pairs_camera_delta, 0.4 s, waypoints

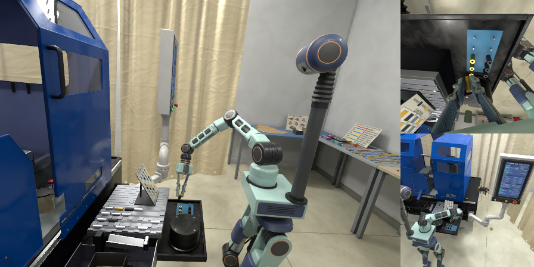R -124 370 1224, -15 95 -27, 91 24 34, 17. Base. Camera 1514, 9 -96 -26

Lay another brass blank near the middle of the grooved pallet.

position x=-10 y=-21 z=-135 rotation rx=+15.5 ry=-17.3 rz=+10.3 grip=-17 | base forward=+0 left=+0 turn_left=+0.0
